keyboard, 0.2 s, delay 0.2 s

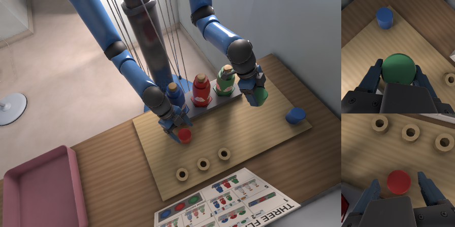R -59 728 265, 39 87 -29, -60 0 -80, 80. L 245 657 370, 42 86 -27, -53 -1 -85, 63. Base. Camera 829, -14 89 43, 99 15 0

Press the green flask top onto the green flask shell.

L> a27 r29 w40 e4 x15
